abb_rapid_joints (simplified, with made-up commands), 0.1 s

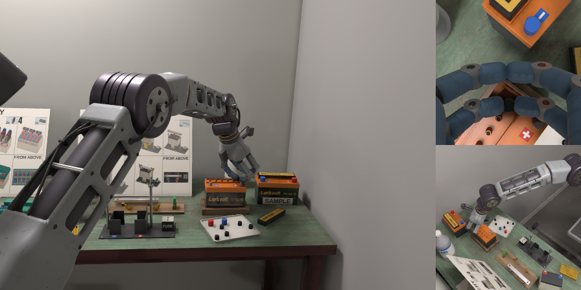R joints -60 45 59 -13 51 119, 760 682 94, 36 28 -89, 60 -80 0, 0, tips 18 -7 130, 18 5 130, -18 12 130, -18 -12 130. Torso joints 213. Camera 565 -303 454, 11 96 -25, 99 -10 4
MoveAbsJ [-60.3,45.4,58.7,-13.2,51.2,119.3], v10, fine, tool0;
g_MoveTo 0.0;
Set_thumb [18.4,-7.5,130.5];
Set_index [18.4,5.4,130.4];
Set_middle [-18.4,12.3,129.8];
Set_ring [-18.4,-11.8,130.3];
Set_torso [212.6];

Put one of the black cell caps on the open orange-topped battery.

MoveAbsJ [-60.3,45.5,59.1,-13.3,50.7,119.4], v30, fine, tool0;
g_MoveTo 0.3;
Set_thumb [18.4,-6.3,129.6];
Set_index [18.4,2.8,128.9];
Set_middle [-18.4,9.6,129.0];
Set_ring [-18.4,-9.5,129.6];
